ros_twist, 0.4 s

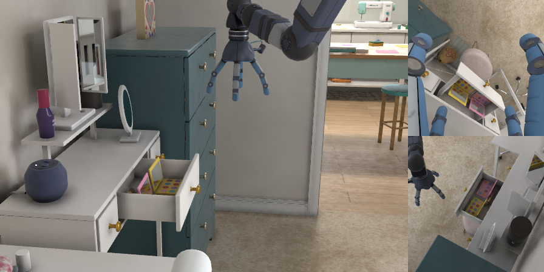R 286 -333 284, 0 0 -100, 0 100 0, 150, tips 0 -86 147, 86 0 147, 0 86 147, -86 0 147. Base. Camera 171 1176 625, 14 -94 -31, -99 -14 0

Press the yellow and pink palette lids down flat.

twist: {linear: {x: 0.000, y: 0.000, z: 0.000}, angular: {x: 0.00, y: 0.00, z: 0.00}}
gripper: {position: 0.150}
thumb: {thumb_x: 0.000, thumb_y: 0.000, thumb_z: 0.000}
index: {index_x: 0.000, index_y: 0.000, index_z: 0.000}
middle: {middle_x: 0.000, middle_y: 0.000, middle_z: 0.000}
ring: {ring_x: 0.000, ring_y: 0.000, ring_z: 0.000}
cmd_vel: {linear: {x: 0.027, y: -0.001}, angular: {z: 0.034}}
